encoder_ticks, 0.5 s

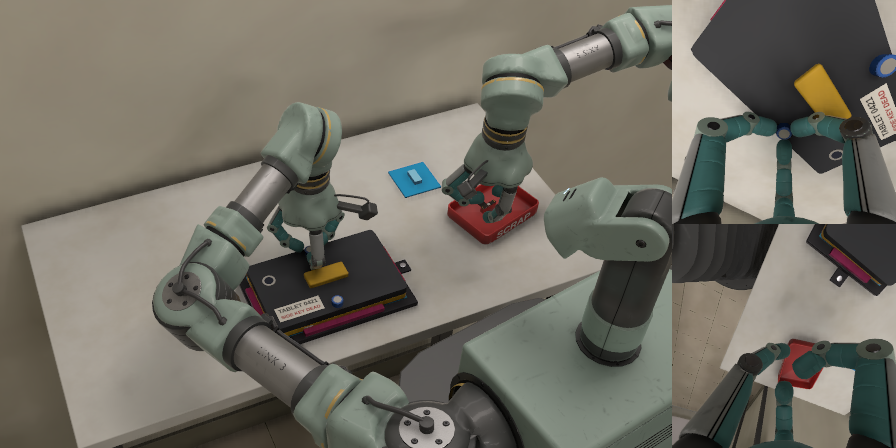R joints 122 38 -102 125 -95 100 -119, 371 -148 120, 0 0 -100, 99 -16 0, 9, tips 0 0 147, 17 9 108, -16 10 108. L joints 81 20 -66 94 -156 146 174, 509 82 39, 0 0 -100, -95 31 0, 19, tips 0 17 132, 15 -9 133, -15 -9 133. Torso joints 247. Base. Camera -311 568 1081, 58 -38 -72, -53 -85 1
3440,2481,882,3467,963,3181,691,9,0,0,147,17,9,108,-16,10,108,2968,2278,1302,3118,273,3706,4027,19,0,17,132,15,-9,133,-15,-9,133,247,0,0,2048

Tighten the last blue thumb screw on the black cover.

3439,2481,882,3467,963,3181,691,10,0,-1,147,16,9,108,-16,10,108,2970,2279,1299,3119,278,3701,4015,7,0,-8,113,-15,10,101,15,9,100,247,0,0,2048
